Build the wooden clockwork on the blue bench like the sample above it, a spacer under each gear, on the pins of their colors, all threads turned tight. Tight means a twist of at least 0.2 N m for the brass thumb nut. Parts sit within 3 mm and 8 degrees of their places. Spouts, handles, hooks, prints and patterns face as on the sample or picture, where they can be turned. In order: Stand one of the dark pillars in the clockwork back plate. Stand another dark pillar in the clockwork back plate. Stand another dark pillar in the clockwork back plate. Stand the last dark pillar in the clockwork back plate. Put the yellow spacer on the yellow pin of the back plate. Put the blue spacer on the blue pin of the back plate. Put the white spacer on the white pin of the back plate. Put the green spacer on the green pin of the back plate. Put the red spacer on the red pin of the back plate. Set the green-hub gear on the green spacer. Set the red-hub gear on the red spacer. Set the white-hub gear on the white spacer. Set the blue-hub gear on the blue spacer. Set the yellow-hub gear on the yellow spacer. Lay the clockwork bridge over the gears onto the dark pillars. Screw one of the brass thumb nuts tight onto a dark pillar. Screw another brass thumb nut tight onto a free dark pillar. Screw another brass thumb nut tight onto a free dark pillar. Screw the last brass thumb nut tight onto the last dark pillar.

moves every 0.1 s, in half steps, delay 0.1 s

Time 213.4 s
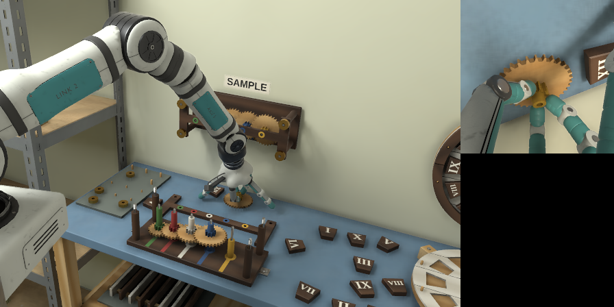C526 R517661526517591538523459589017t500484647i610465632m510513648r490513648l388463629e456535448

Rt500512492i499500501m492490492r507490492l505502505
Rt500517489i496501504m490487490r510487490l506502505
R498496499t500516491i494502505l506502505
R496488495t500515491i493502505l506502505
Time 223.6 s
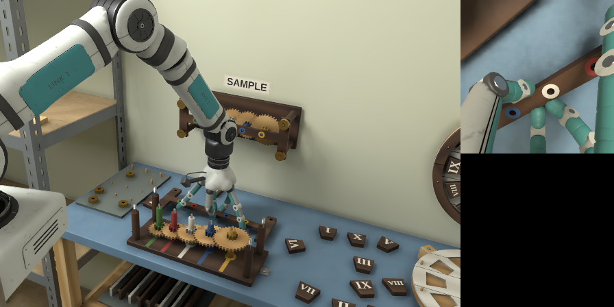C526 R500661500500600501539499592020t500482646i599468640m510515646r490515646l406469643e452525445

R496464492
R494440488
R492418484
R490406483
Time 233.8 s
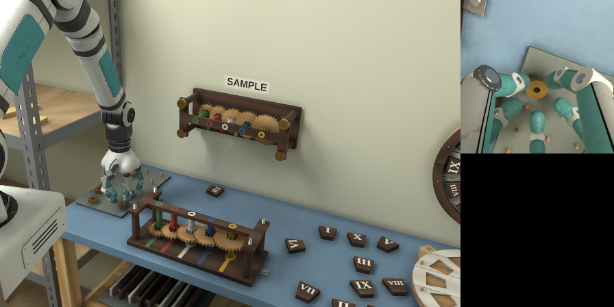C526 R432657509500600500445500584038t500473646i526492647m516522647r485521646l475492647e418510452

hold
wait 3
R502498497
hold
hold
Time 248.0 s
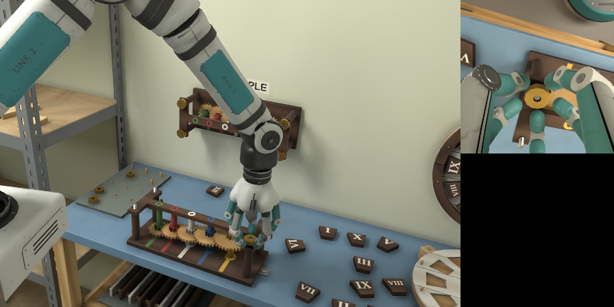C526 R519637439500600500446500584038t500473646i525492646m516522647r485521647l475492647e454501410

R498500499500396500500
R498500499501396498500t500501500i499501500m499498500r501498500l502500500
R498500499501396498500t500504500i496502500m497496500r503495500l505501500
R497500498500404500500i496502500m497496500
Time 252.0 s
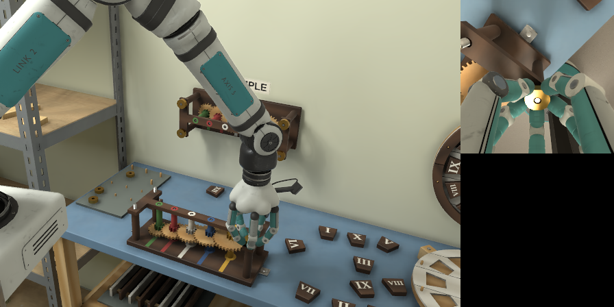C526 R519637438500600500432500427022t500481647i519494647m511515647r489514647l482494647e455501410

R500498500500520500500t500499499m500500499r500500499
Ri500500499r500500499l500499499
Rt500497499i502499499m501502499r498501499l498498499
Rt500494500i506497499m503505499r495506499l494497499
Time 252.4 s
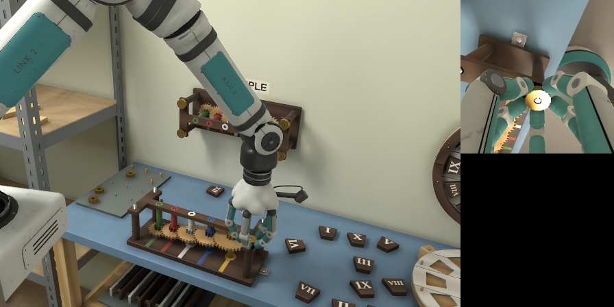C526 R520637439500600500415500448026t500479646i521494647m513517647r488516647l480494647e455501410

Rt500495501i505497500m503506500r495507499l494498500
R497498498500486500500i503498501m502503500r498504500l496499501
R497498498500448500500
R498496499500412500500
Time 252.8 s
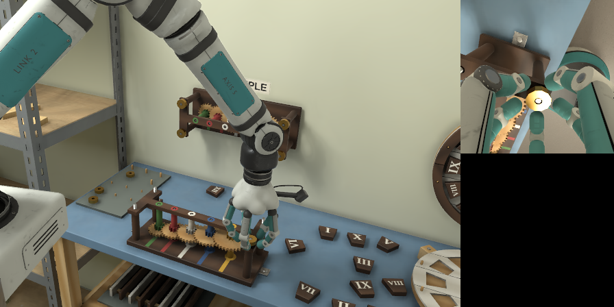C526 R520637439500600500417500444038t500474646i526492646m516522646r483522646l475492646e455501410

R497496500500398500500
R497496500501396498500
R497496498501396498500
R498496496500396500500
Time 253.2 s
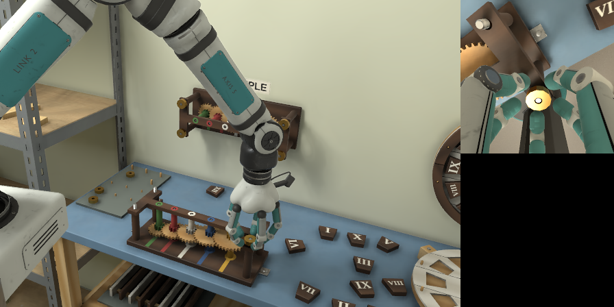C526 R520637439500600500475500403038t500474647i526491647m516522646r484522646l474492647e454501410

R498498499500396500500
R498498499500396500500
R498498499500396500500
R498498499500396500500
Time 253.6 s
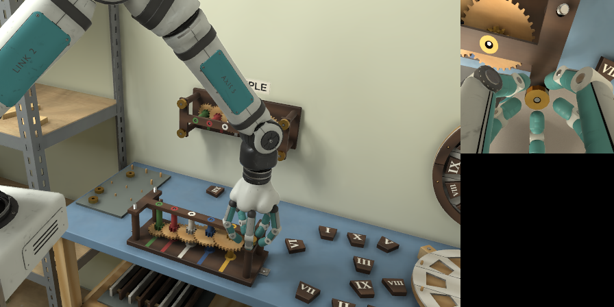C526 R520637439500600500552500415038t500474647i526491647m516522646r484522646l474492647e454501410

R498498499500396500500
R498498499500396500500
R498498499500396500500
R498500499500396500500
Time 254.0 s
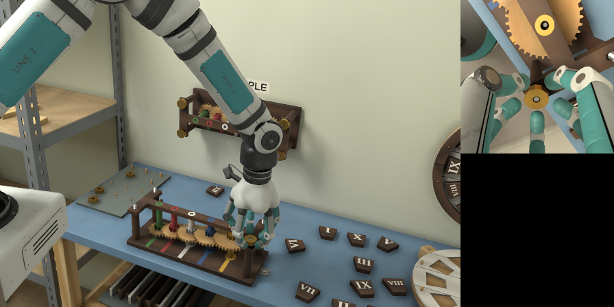C526 R520637439500600500598500478038t500474647i526491647m516522646r484522646l474492647e454501410

R497498500500396500500
R497498500500396500500
R497498498500396500500
R497498498500396500500
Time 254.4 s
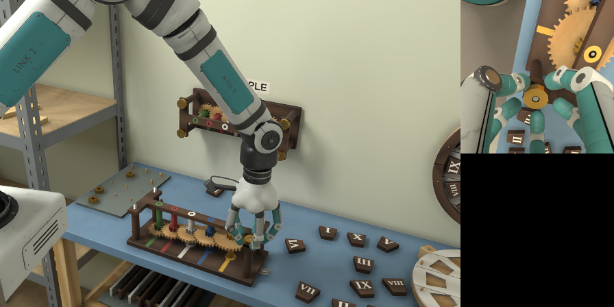C526 R520637439500600500584500555038t500474647i526491647m516522646r484522646l474492647e454501410

R498498499500396500500
R498498499500396500500
R498498499500396500500
R498498499500396500500
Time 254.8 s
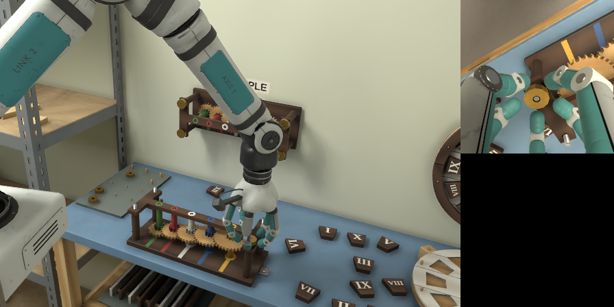C526 R520637439500600500519500598038t500474647i526491647m516522646r484522646l474492647e454501410

R498498499500396500500
R498498499501396498500
R498500499501396498500
R498500499500396500500
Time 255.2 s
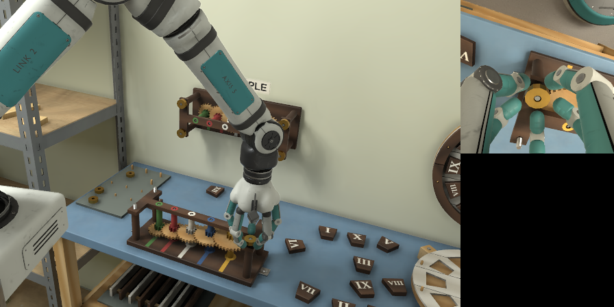C526 R520637439500600500443500582038t500474647i526491647m516522646r484522646l474492647e454501410

R497500500500396500500
R497500500500396500500t500503500i497501500m499499500r501498500l503501500
R497500498500396500500t500505500i495502500m497497500r503496500l505502500
R498500499500410500500t500505500i495502500l506502500
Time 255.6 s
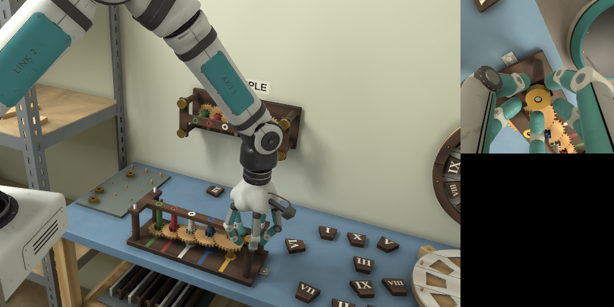C526 R520637439500600500401500516037t500474647i525492647m516522646r484522647l475492647e455501410

R498498499500450500500t500505500i494502500m498496500r503496500l506502500
Rt500505500i494502499m498496500r503496500l506502499
R498498499501498498500t500501500i494502499m498496500r503496500l506502499
Ri499500499m500501500r502498500l503501500
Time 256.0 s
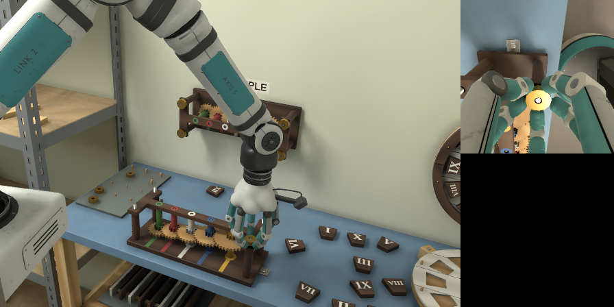C526 R520637439500600500403500474027t500480647i520494647m513518647r487517647l481494647e455501411

Rt500507496i491503495m495493496r505493496l508502496
R498498499500514500500t500514492i481506489m490486490r510486489l517505489
R498498499500554500500t500520489i473508483m485479485r515479484l525508483
R497498498500588500500l523508484
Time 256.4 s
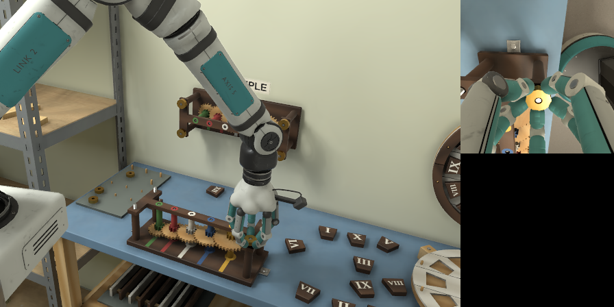C526 R520637439500600500403500478023t500481646i519494647m512517646r489516646l483494647e455501410

R497496498500602500500t500518490
R497496498500604500500m488480486
R496496499500604500500
R496496499500604500500
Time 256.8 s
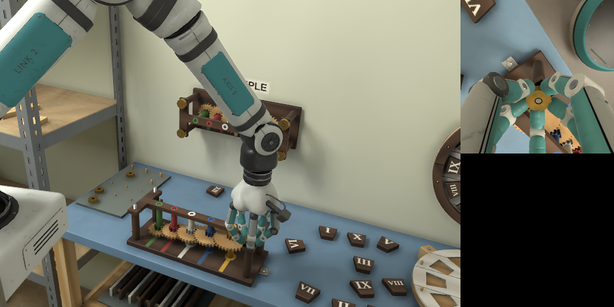C526 R520638439500600500413500548022t500482646i518494647m511517646r489515646l484494646e455501410

R496496499500604500500
R496496499502604501500
R496496499502604501500
R496496502500604500500m489479486r513481485l522510484
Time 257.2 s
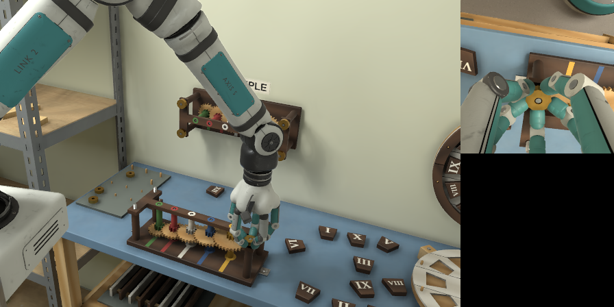C526 R520638438500600500474500596022t500482646i518494647m511517646r489515646l484494646e455501410

R496496502500604500500
R496496502500606500500
R496496502500606500500
R496496502500604500500
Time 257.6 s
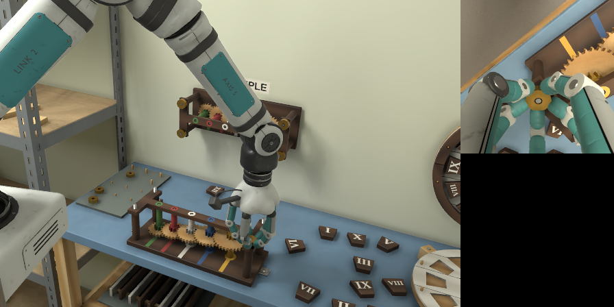C526 R520638438500600500551500586022t500482646i518494647m511516646r489515646l484494646e455501410

R498496503500604500500
R498496503501604498500
R498496503501604498500
R498496503500604500500
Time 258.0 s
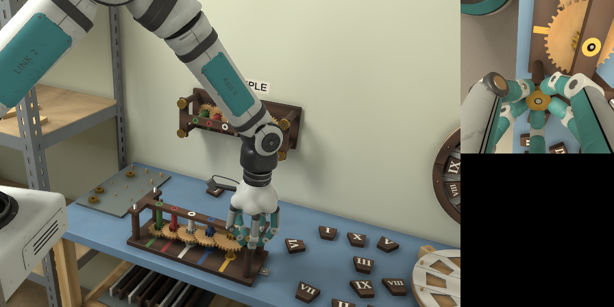C526 R519638438500600500597500523022t500482646i518494647m511516646r489515646l484495646e455501410

R500496503500604500500
R500496503501604498500
R500496503501604498500
R500496503500604500500
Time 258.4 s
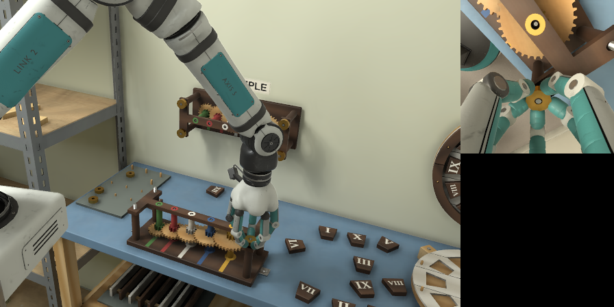C526 R519638438500600500584500446022t500482646i518494647m511517646r489515646l484495646e455501410

R500496503500604500500i474508483m490478486r512480485
R502496501498604499500
R500496500498604499500
R500496500501604498500
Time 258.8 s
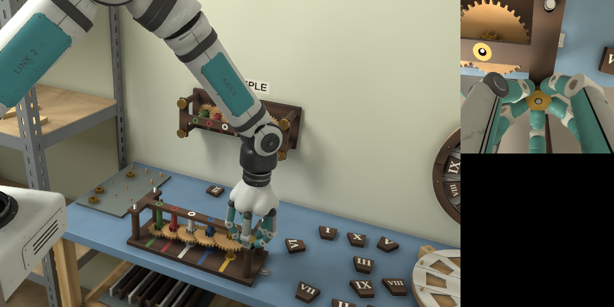C526 R519638439499600500520500402022t500482646i518494647m512516646r489515646l484495646e455502411

R500496500501604498500
R500496500500604500500t500512494i483505490m493485491r508486491l515506491
R500496500500604500500t500503498i496501498m498496498r502497498l504501498
R500498497500592500500t500499500i501500500m500501500r500501500l499500500
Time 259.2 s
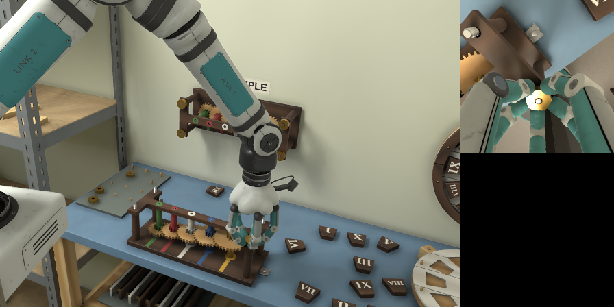C526 R519638439500600500453500412022t500482646i518494647m512516646r489515646l484495646e455501410

R498498499500552500500
R498498499m501500500r500500499
Rt500499499i500500499r500500499l500500499
Rt500496499i503499499m502502499r498502499l497499499
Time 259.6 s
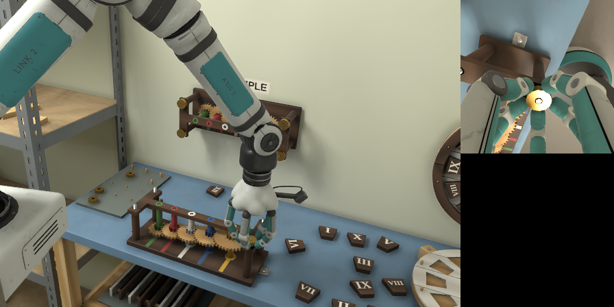C526 R520638439500600500414500448027t500480647i520494647m513519646r488518646l482494647e455501410

Rt500493500i506498500m504505500r496504500l492497500
Rm504505500
R498498499500472500500t500497501i503499500m502503501l495498501
R498496499500430500500m500500501
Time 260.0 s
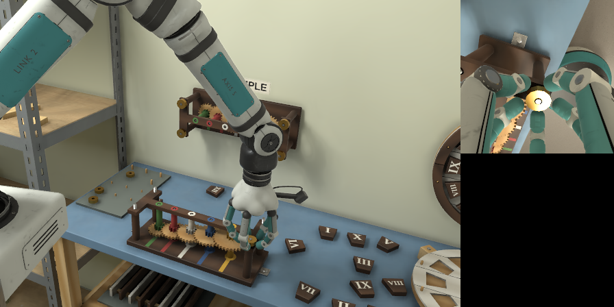C526 R520638439500600500415500448037t500474646i525492647m516522646r485521646l476492646e455501410

R497496498500404500500m499499500
R498496499500396500500
R498496499500396500500
R498496499500396500500
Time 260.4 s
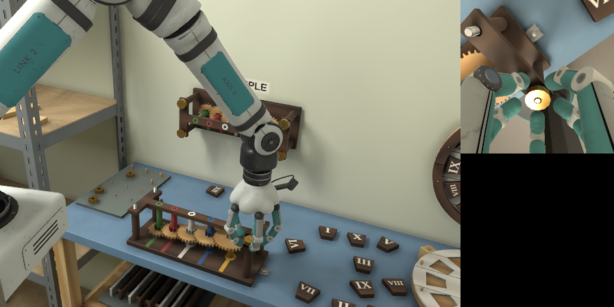C526 R520637439500600500464500407038t500473647i526492646m516522646r484522646l474492647e455501410

R498496499500396500500
R497498500501396498500
R497498500501396498500
R497498498500396500500
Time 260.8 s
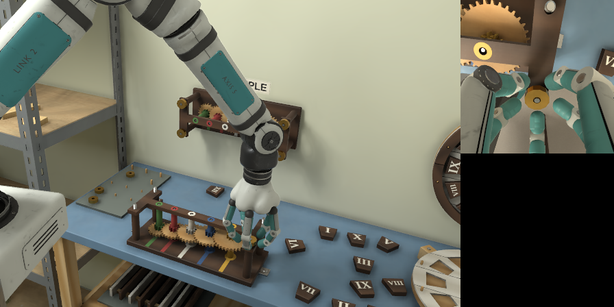C526 R520637439500600500532500405038t500473647i526492646m516522646r484522646l474492647e454501410

R497498498500396500500
R498498499500396500500
R498498499500396500500
R498498499500396500500
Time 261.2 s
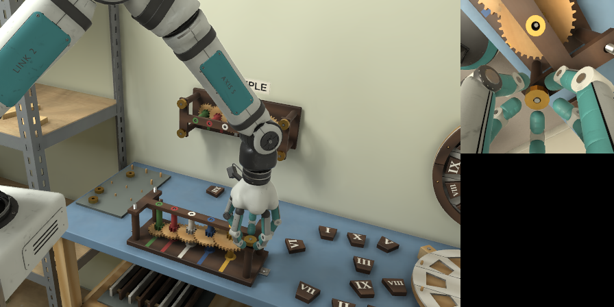C526 R519637439500600500594500467038t500473647i526492646m516522646r484522646l474492647e454501410

R498498499500396500500
R498498499500396500500
R498500499500396500500
R498498499500396500500
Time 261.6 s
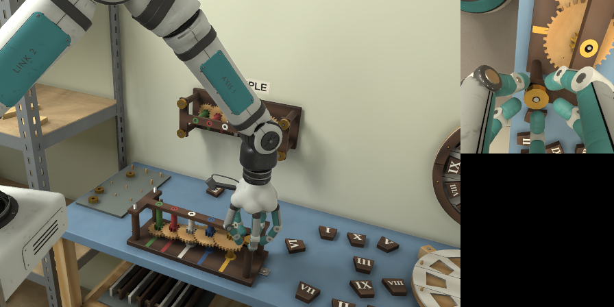C526 R520637439500600500590500544038t500473647i526492646m516522646r484522646l474492647e454501410

R498498499500396500500
R498498499500396500500
R498498499500396500500
R498498499500396500500
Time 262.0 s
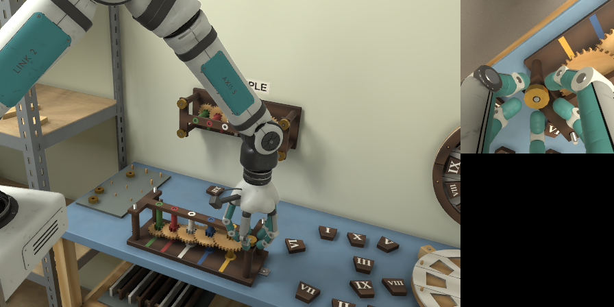C526 R520637439500600500531500595038t500473647i526492646m516522646r484522646l474492647e455501410

R498498499501396498500
R497498500501396498500
R497498498500396500500
R497500498500396500500
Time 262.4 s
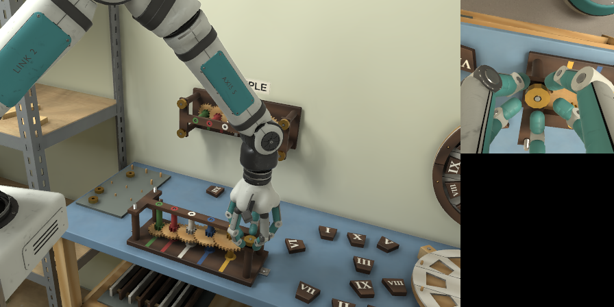C526 R520637439500600500462500593038t500473647i526492646m516522646r484522646l474492647e454501410

R498500499500396500500
R498500499500396500500t500501500l501500500
R498500499501396498500t500505500i497501501m498497501r501498501l504501500
R498500499501398498500t500506500i496501501r502497501l505502500
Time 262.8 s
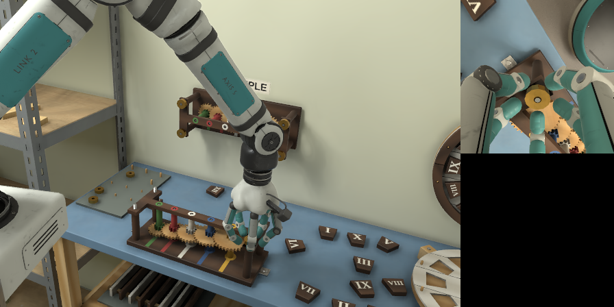C526 R520637439500600500404500528038t500473647i526492646m516522646r484522646l474492647e455501410

R498498499500424500500t500506500i495501500m497496500r503496500l505502500
R497498500500466500500t500506500i494502500m496495500r504495500l505502500
Rt500506500i494502500m497495500r503495500l505502500
Rt500501500i499500500m497495500r503495500l505502500
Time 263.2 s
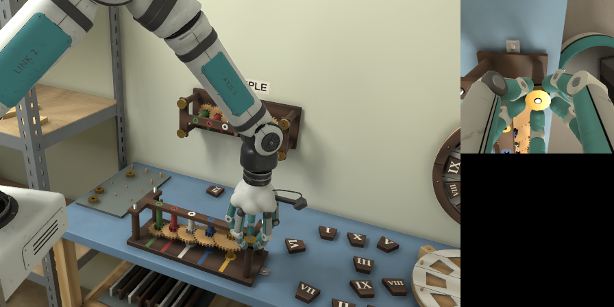C526 R520638439500600500403500474027t500480647i521493647m513518647r487518647l480494647e455502411

Rt500500499i499500499m500499499r501499499
R498500499500528500500t500510495i487504493m493490493r507491494l511503494
R498500499500568500500t500517491i478508488m488483488r512484489l518506488
R498498499500592500500m487484489
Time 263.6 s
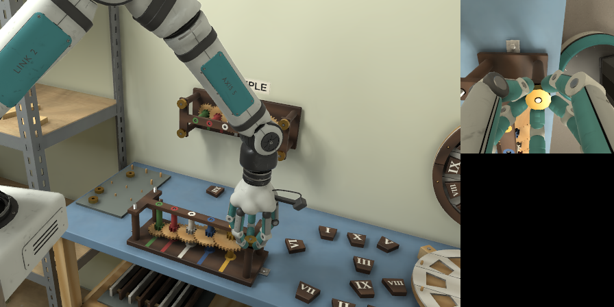C526 R520638439500600500402500482024t500481647i520493647m512516647r489516647l482495647e455502410

R497498498500600500500t500516491i478509487m486482487r512483488l520505488
R496498499500602500500t500519489i475510484m484479484r515480485l523505485
R496498499500600500500i475510483m484478483r516479484l525505484
R497498500500600500500r516480484
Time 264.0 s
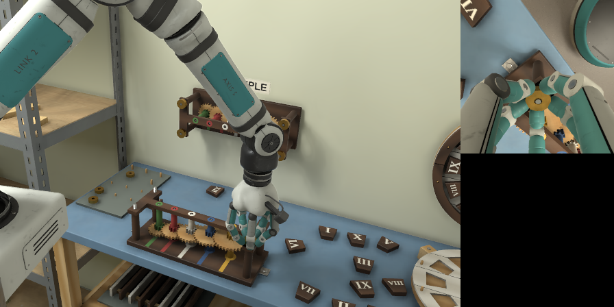C526 R520638439500600500415500553022t500482647i518493647m511516647r488515647l483495646e455502410

R497498500500600500500
R497498500500600500500
R496498502500602500500
R496498502500602500500
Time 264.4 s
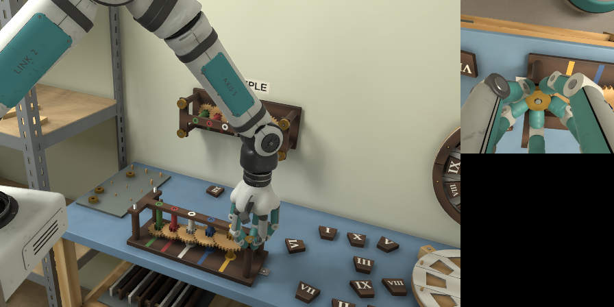C526 R520638438500600500476500597021t500482647i518493647m511516647r488515646l483495646e455502410

R496498502500600500500i476512484m484479484l525505484
R496498502500600500500
R498498503500600500500
R499498502500600500500
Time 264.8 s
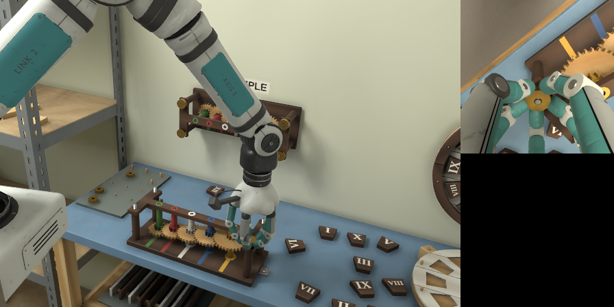C526 R520638438500600500551500586021t500482647i518493647m511516647r488515646l483495646e455502411

R499498502501602498500
R499498502501602498500l525504484
R499498502500600500500
R499498502500600500500i476514484l526502484
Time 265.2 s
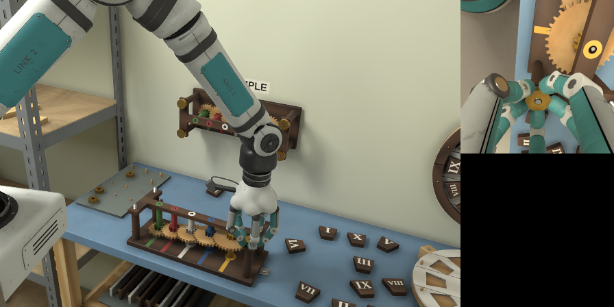C526 R519638438500600500594500535021t500482647i518492647m512515647r489515646l483496646e455502410

R499498504500602500500t500519489m481481484l526500484
R500498503501602498500i477517483m479482484r512478485l526498484
R500498503501584498500i477518483m478483484r510477485l527495484
R500498503500556500500i477519483m476484484r508476485l528494484
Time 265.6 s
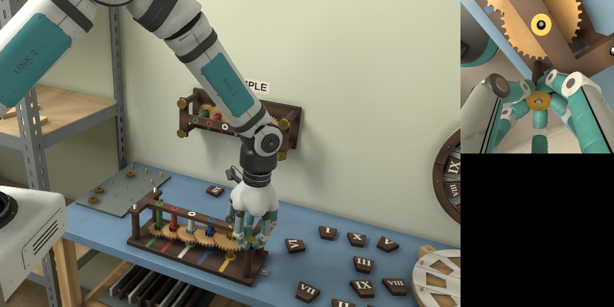C526 R519638438499600500592500461021t500483647i517490647m515513647r492517646l482499646e455502410

R500498500500498500500i478520483m473486483r505474485l526495484
Ri479521483m472487483r503472484l524499485
hold
hold
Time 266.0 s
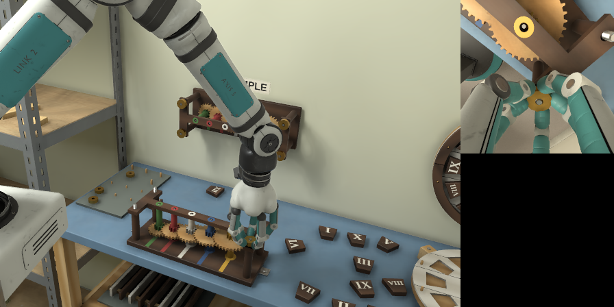C526 R519638438500600500582500442022t500483647i517491647m516512647r494518646l485493646e455502410

Rt501519489i480521483m472487483r504472484
Rt501517491i479517485m475485484r507474485l522503487
Rt500508497i490507495m490492495r502487495l511501495
R498496499t500500499i500499500m500499500r501500500l501500500
Rt500500499m500501500r500501500l500499500
Rt500500499i500501499r499500499l500499499
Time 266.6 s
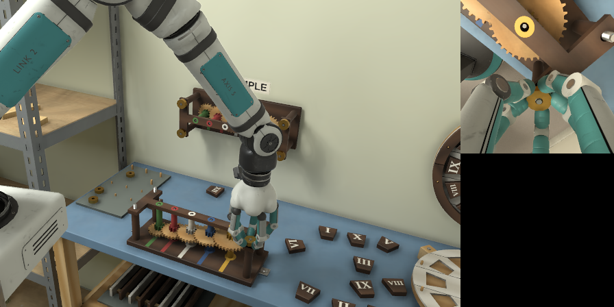C526 R519638438500600500582500442024t500482647i518490648m518512647r494519647l484494646e455501410

R500490500t500500499i500501499m499501499r498500499l500499499
R498480499t500499499i501501499m500502499r498500499l499499499
R494472505500496500500t500494499i505500499m501506499r495503499l495498499
R484468515500492500500t500492500i507500500m501507500r493503501l492498500
